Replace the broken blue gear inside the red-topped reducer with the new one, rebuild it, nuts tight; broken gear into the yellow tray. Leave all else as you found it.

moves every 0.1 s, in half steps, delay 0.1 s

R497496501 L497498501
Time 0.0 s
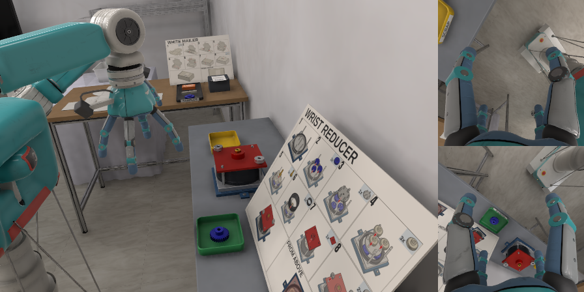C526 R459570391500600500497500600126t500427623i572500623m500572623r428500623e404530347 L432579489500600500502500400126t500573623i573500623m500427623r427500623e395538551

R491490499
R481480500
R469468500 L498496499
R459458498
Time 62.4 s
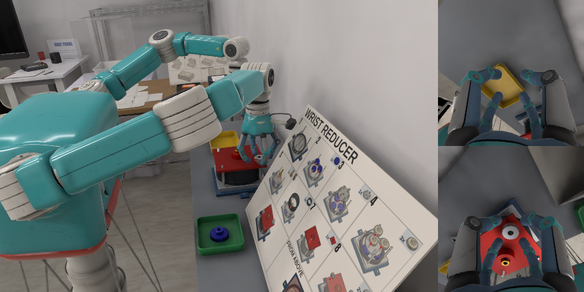C526 R520607446500600500400500497044t500471623i529500623m500529623r471500623e484552384 L511603527500600500597500526044t500529623i528500623m500471624r471500623e448549562

R498496499500618500500
R498496499500618500500
R497496501502620501500
R498498499502620501500
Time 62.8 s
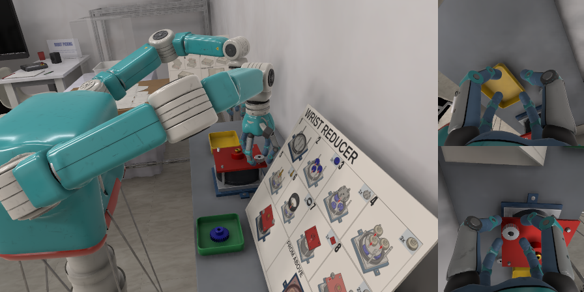C526 R520607446500600500427500568044t500471623i529500623m500529623r471500623e483549385 L511603527500600500597500526044t500529623i528500623m500471624r471500623e448549562

R498496499500620500500
R498496499500610500500
R497496501500570500500
hold
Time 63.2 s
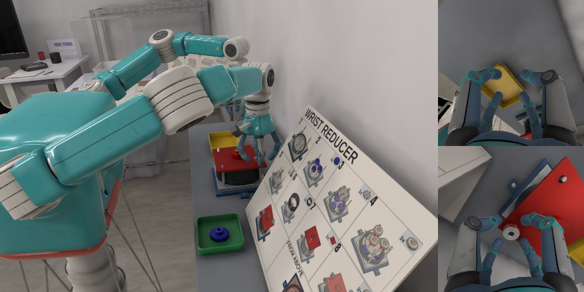C526 R520607446500600500505500600044t500471623i529500623m500529623r471500623e481545386 L511603527500600500597500526044t500529623i528500623m500471624r471500623e448549562

hold
hold
Rt500509500i493500500m500491500r508500500
R500498500t500513500i489500500m500488500r511500500
Rt500513499i489500500m500487499r512500500
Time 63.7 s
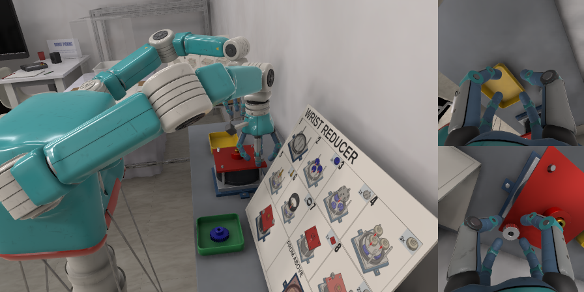C526 R520607446500600500516500599041t500473623i528500623m500528623r472500623e481545386 L511603527500600500597500526044t500529623i528500623m500471624r471500623e448549562

R498498499500490500500t500506499i489500500m500494499r510500500
R497498501500450500500t500500499i495500500m500499499r505500500
R497498501500408500500t500508497i492500496m500490496r508500496
R497498501500386500500t500521489i475500484m500471483r526500483
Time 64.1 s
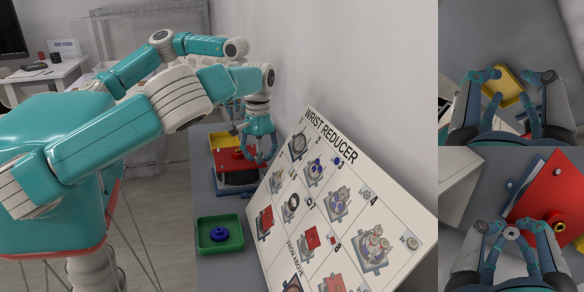C526 R520607446500600500491500600025t500481623i519500624m500520623r481500624e482547385 L511603527500600500597500526044t500529623i528500623m500471624r471500623e448549562

R497498501500382500500t500531478i462500468m500460467r539500466
R497496501500380500500t500533474i460500463m500457461r541500461
R497496501501380498500t500532475r541500462
R496494502501380498500t500531476i461500465r540500463
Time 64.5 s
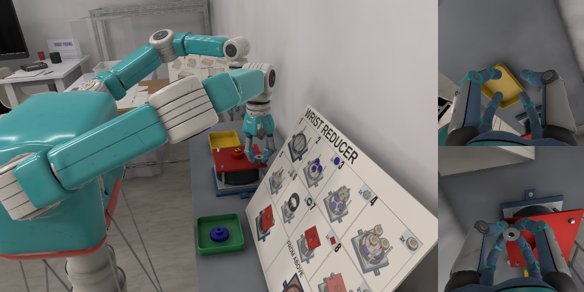C526 R521607446499600500424499565020t500484623i516500622m500518623r483500622e483550384 L511603527500600500597500526044t500529623i528500623m500471624r471500623e448549562

R494494501501380498500e504508498
R494494501500380500500
R494494501500380500500
R494494501501380498500
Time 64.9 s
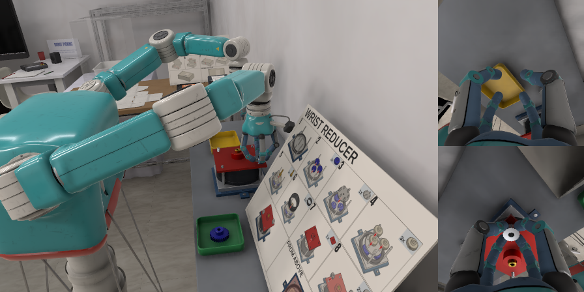C526 R521607446500600500402500481020t500484622i516500622m500518623r483500622e485553384 L511603527500600500597500526044t500529623i528500623m500471624r471500623e448549562

R494494501501380498500
R496494500501380498500
R494494499501382498500
R494494499501382498500
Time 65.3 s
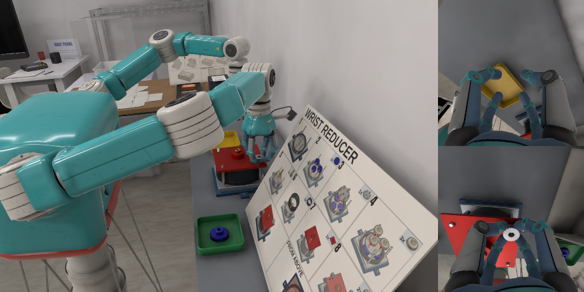C526 R521607446500600500453500412020t500485622i516500622m500518623r483500622e486556383 L511603527500600500597500526044t500529623i528500623m500471624r471500623e448549562

R496494500498380499500
R496494500498380499500
R497494498500380500500
R497494498502380501500
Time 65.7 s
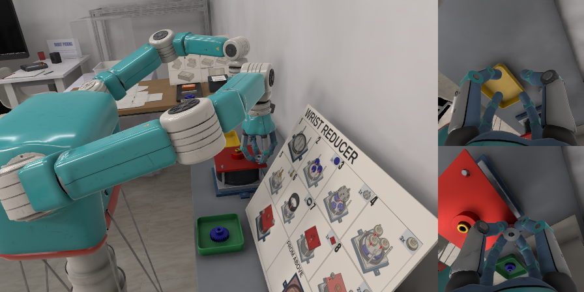C526 R520607446500600500539500408020t500485622i517500622m500518623r483500622e486559383 L511603527500600500597500526044t500529623i528500623m500471624r471500623e448549562

R497494498501380498500
R497494501501380498500
R497494501500380500500
R497494501500380500500
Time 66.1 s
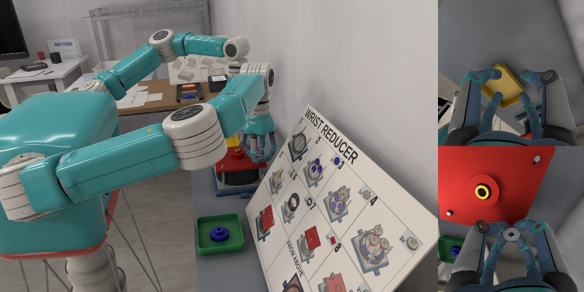C526 R520607446500600500596500473020t500485622i516500622m500518623r483500622e487561383 L511603527500600500597500526044t500529623i528500623m500471624r471500623e448549562

R497496501501382498500
R497494501503382499500e501502498
R499494502500388500500
R499494502500428500500
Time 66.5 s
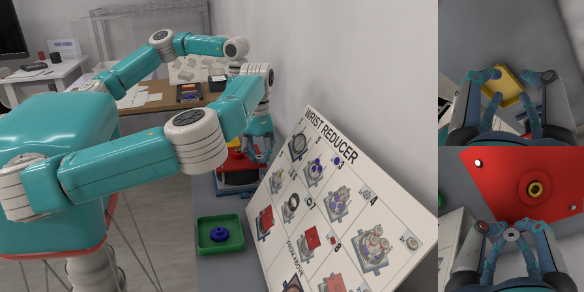C526 R520607446500600500582500557020t500485622i516500622m500518623r483500622e487563382 L511603527500600501597500526044t500529623i528500623m500471624r471500623e448549562

hold
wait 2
Rt500517490i477501486m499474484r525501485
Rt500501500i499500500m500499500r501500500
R498496503t500499500i501500500m500501500r499500500
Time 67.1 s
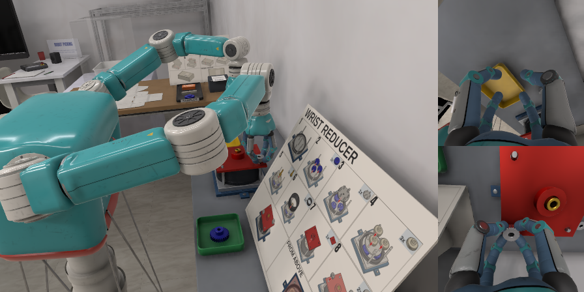C526 R520607446500600500560500580020t500484622i516500622m500518623r483500622e487563383 L511603527500600500597500526044t500529623i528500623m500471624r471500623e448549562

R496496502500510500500t500498500i502500500m500502500r498500500
R497498501500548500500t500497499i503500499m500503499r498500499
R499498502500588500500t500492500i508500500m500507500r493500500
R498496499500608500500t500489500i509500501m500509500r490500500
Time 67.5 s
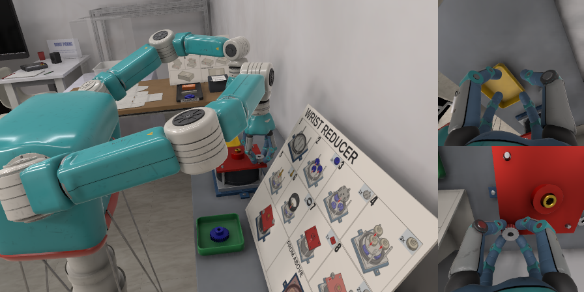C526 R520607446500600500571500570026t500481623i519500622m500520623r479500623e487563383 L511603527500600500597500526044t500529623i528500623m500471624r471500623e448549562

R498496499499612502500t500492500m500507500r492500500
R498498499499612502500t500497500r496500500
R498498499500614500500i502500500
R498496499500614500500i502500500
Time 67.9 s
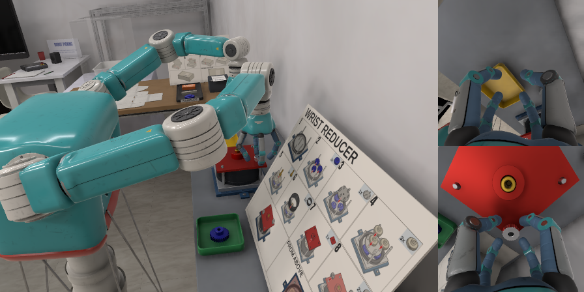C526 R520607446500600500599500485044t500471623i527500623m500528623r471500623e487561383 L511603527500600500597500526044t500529623i528500623m500471624r471500623e448549562

R498496499500612500500
R497498501500612500500e497486501
R497498501500614500500
R498496499500614500500
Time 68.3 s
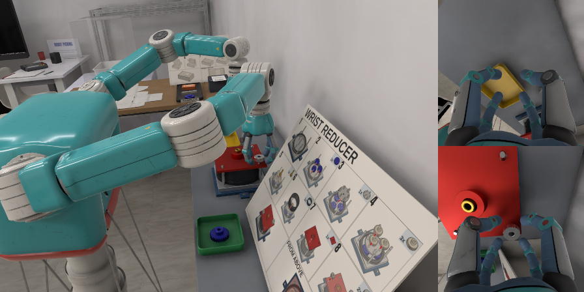C526 R520607446500600500563500422044t500472623i529500623m500529623r471500623e487559383 L511603527500600500597500526044t500529623i528500623m500471624r471500623e448549562

R498496499500612500500
R498496499500612500500
R498498499500612500500
R498498499500614500500
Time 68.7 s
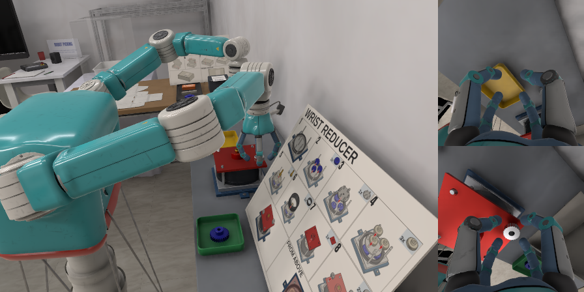C526 R520607446500600500484500401044t500472623i529500623m500529623r471500623e486557383 L511603527500600500597500526044t500529623i528500623m500471624r471500623e448549562

R498496499500606500500
R498496499500566500500
R497496501500524500500
hold
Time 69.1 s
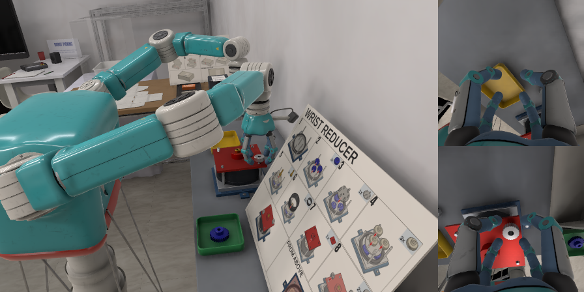C526 R520607446500600500423500436044t500472623i529500623m500529623r471500623e485555383 L511603527500600500597500526044t500529623i528500623m500471624r471500623e448549562

hold
R500498500t500504500i496500500m500497500r504500500
Rt500512500i488500500m500489500r512500500
R498498499500498500500t500512500i488500500
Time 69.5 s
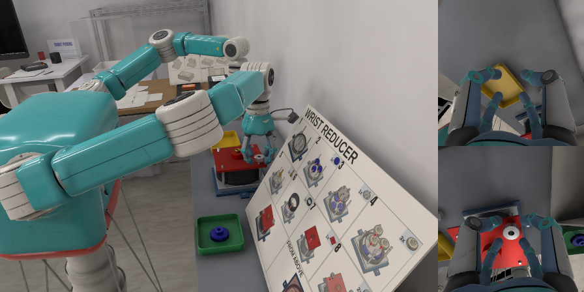C526 R520607446500600500423500437040t500474623i527500623m500528623r472500623e485555383 L511603527500600500597500526044t500529623i528500623m500471624r471500623e448549562

R496498500500490500500t500510500i488500500m500489500r512500500
R497496501500454500500t500501500i494500500m500495500r505500500
R497496501500412500500t500502499i498500499m500499500r501500500e499504497
R497498501500392500500t500515492i480500488m500482490r518500489
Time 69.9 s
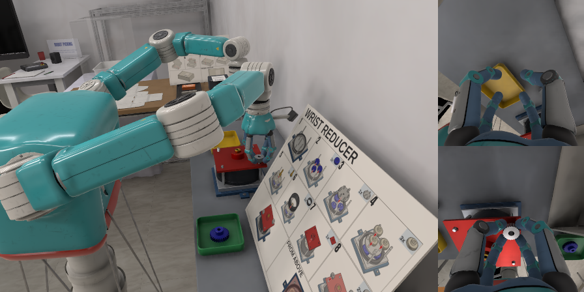C526 R520607446500600500440500420024t500481624i519500625m500519624r482500624e486555383 L511603527500600500597500526044t500529623i528500623m500471624r471500623e448549562

R497496501500388500500t500526484i465500475m500468477r533500476
R497496501500386500500t500532476i458500463m500460465r540500464
R497494501501386498500t500532476i458500462m500460464r540500464
R497492501501388498500t500532476i458500462m500460464r540500464
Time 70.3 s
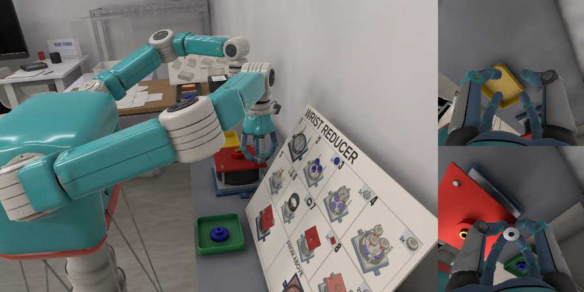C526 R520607446500600500520500402020t500484623i517500623m500517622r484500622e486558383 L511603527500600500597500526044t500529623i528500623m500471624r471500623e448549562

R497492501500388500500t500531476
R497492501500386500500
R497492501500386500500
R497492501501386498500
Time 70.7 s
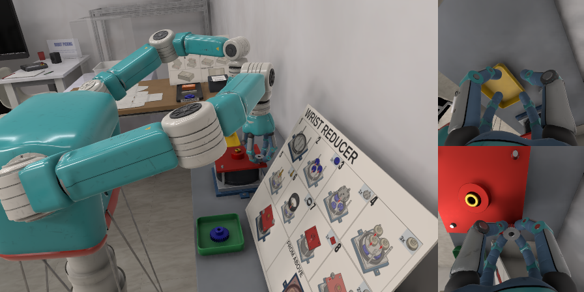C526 R520607446500600500586500449020t500484623i517500623m500517622r484500622e487560383 L511603527500600500597500526044t500529623i528500623m500471624r471500623e448549562

R497490501501388498500
R497492501500388500500
R497498501500386500500
R498498499500386500500
